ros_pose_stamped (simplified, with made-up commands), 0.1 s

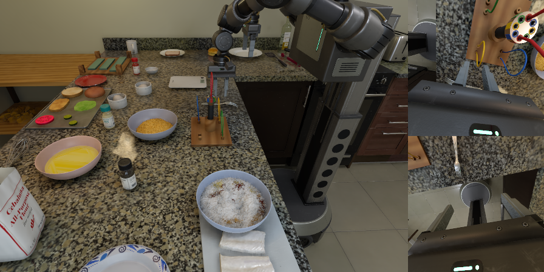R 375 -95 255, 0 0 -100, 0 -100 0, 110. L 529 114 137, 0 10 -99, 100 -4 0, 30. Camera 681 1016 559, -8 -81 -58, -100 9 1
right_pose: {position: {x: 0.3751, y: -0.0951, z: 0.2545}, orientation: {x: 1.000, y: 0.000, z: 0.000, w: 0.000}}
right_gripper: {position: 0.1100}
left_pose: {position: {x: 0.5289, y: 0.1137, z: 0.1370}, orientation: {x: -0.720, y: -0.692, z: -0.037, w: 0.037}}
left_gripper: {position: 0.0298}

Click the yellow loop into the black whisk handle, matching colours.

right_pose: {position: {x: 0.3751, y: -0.0948, z: 0.2545}, orientation: {x: 1.000, y: 0.000, z: 0.000, w: 0.000}}
left_pose: {position: {x: 0.5307, y: 0.1149, z: 0.1308}, orientation: {x: -0.720, y: -0.692, z: -0.037, w: 0.036}}
left_gripper: {position: 0.0000}
